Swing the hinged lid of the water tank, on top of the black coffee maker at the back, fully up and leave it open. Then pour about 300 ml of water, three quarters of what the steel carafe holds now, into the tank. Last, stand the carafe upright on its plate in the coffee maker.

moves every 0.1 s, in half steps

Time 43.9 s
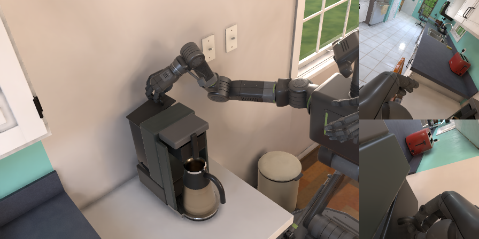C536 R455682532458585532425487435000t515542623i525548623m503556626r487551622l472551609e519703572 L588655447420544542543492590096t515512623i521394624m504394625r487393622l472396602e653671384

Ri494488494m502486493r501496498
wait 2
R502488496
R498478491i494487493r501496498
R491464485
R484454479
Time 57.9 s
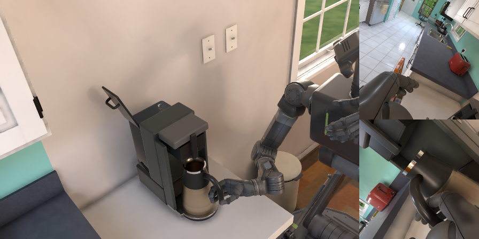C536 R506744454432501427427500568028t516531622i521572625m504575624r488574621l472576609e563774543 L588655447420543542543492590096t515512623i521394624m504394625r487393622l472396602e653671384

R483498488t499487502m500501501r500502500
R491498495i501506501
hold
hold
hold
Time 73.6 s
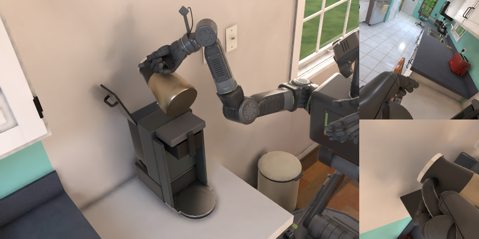C536 R455629501409507460479576562000t534581589i520566627m505539566r489538562l481521574e532680499 L588655447420544542543492590096t515512623i521394624m504394625r487393622l472396602e653670384

R502498499492498486500t496503494m501500496r500501491
R502502499485498481500m501502495r501502491
R500508503484498479500
R500512503486496478500t498503497m499502500r501501496
R498512501488496479500t496504493m499503500r501502495
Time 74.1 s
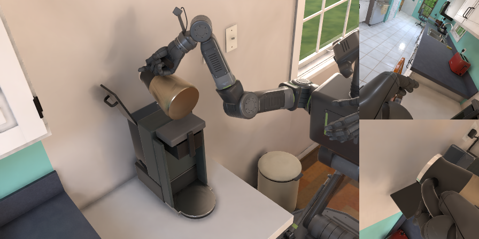C536 R454632501411512457486584552000t534581589i520566627m506539564r490537561l481521574e533675500 L588655447420543542543492590096t515512623i521394624m504394625r487393622l472396602e653670384

R501508502489498483500m498504500r502503494
R501502504492500486500t496504493m499504498r502502492
R502500503m499502497r502502491
Rt496503494m501500495r500501491
hold
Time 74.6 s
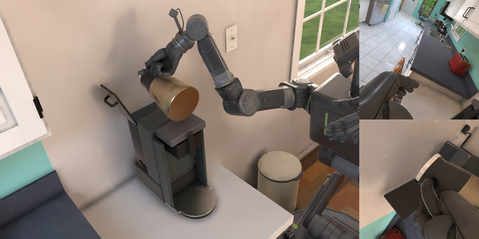C536 R453635502412516455492588547000t533581589i520566627m505542564r491537561l481521574e533674501 L588655447420544542543492590096t515512623i521394624m504394625r487393622l472396602e653670384

hold
Rt498503497m501497500r499501497
Rt496505492m502496500r498502495
Rm502495500r497502494
R504494502498500494500t496504493m502496498r498502493
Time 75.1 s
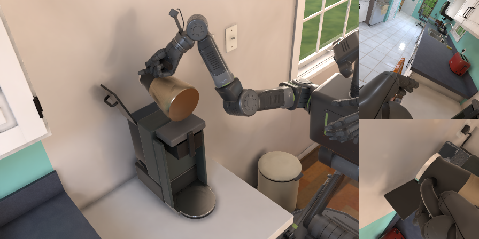C536 R453635501412516455491588547000t533581589i520566627m506538565r489538562l481521574e533674501 L588655447420544542543492590096t515512623i521394624m504394625r487393622l472396602e653670384

Rt496504493m500499497r499501491
Rm498503496r501501491
hold
Rt500502498m499503500r501500497
Rt496504494m499505500r502501496
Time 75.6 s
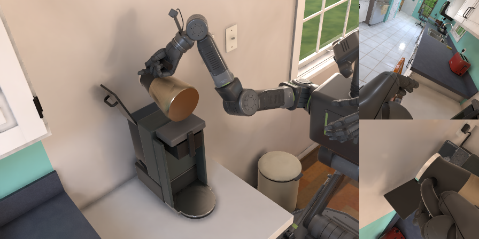C536 R452635501412515455492588546000t534581590i521566627m505539565r490538562l481521574e533674502 L588655447420544542543492590096t515512623i521394624m504394625r487393622l472396602e653670384

Rt496504493m500506500r502502494
Rt496504493r502502492
Rt496503494m501504498r501502491
Rm501500496
Rt497502495m501497495r500501491
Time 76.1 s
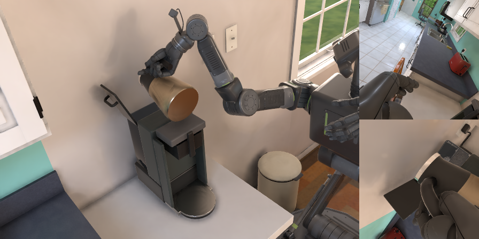C536 R452635502412515455492588546000t534581589i520566627m506543565r491538561l481521574e533674502 L588655447420544542543492590096t515512623i521394624m504394625r487393622l472396602e653670384

hold
Rt498504497m499496499r499500496
Rt496505492m499495499r498501495
R506492501501500494500m498495499r497502494
Rt496504493m499497498r498502493
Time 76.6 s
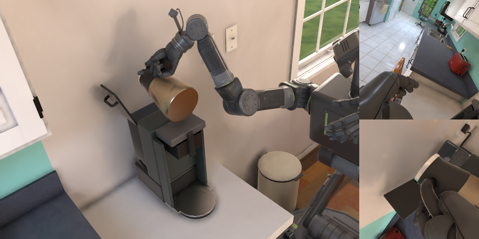C536 R452635501412515455492588547000t533581589i520566627m504537565r489538561l481521574e533674502 L588655447420544542543492590096t515512623i521394624m504394625r487393622l472396602e653670384

Rt496504493m500501497r499501491
Rt496503494m501504498r501501491
hold
Rt498503497m501505500r502501496
Rt496504493m501505500r502502495
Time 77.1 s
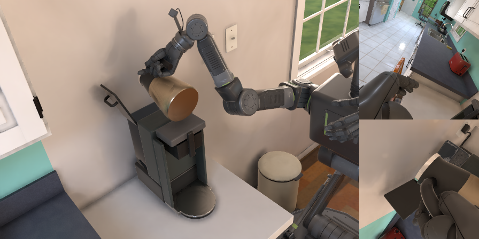C536 R452635501412515455492588547000t534581589i520566627m505540565r490538562l481521574e533673502 L588655447420544542543492590096t515512623i521394624m504394625r487393622l472396602e653670384

Rm501505499r502503493
Rt496503494m501504497r502502492
Rm500501496r501502491
Rt497502495m500499495r500501491
hold
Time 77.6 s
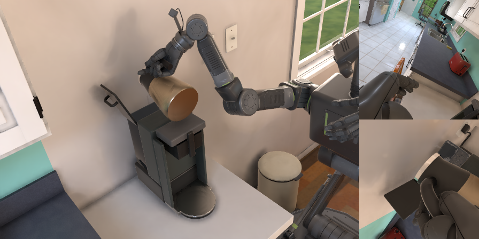C536 R453635502412515455492588547000t534580589i520565627m506542565r491538561l481521574e533673502 L588655447420544542543492590096t515512623i521394624m504394625r487393622l472396602e653670384

hold
Rt498504497m499497500r499500496
Rt496505491m499496499r498501495
Rm498496499r497502494
Rt496504492m498498497r498502492
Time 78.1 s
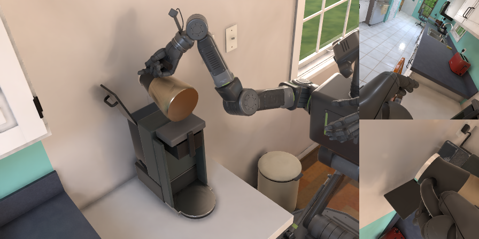C536 R453635501412515455492588547000t533581588i520566627m504538565r489538561l481521574e533673502 L588655447420544542543492590096t515512623i521394624m504394625r487393622l472396602e653670384

Rm499500497r499501491
Rm501503497r501501491
hold
hold
Rt498503498m501502500r501501496
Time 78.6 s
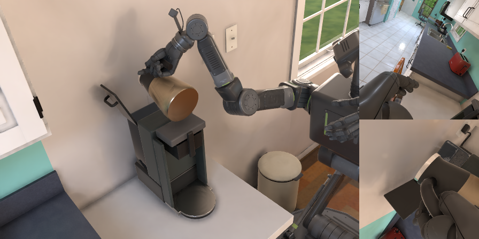C536 R453635501412515455492588547000t533581588i520566627m505539564r489537561l481521574e533673502 L588655447420544542543492590096t515512623i521394624m504394625r487393622l472396602e653670384

Rt496504493m501504500r502502495
Rm502505499r502502494
Rt496503494m501504497r502502492
Rt497502495m501503496r501501491
Rm499500495r500501491
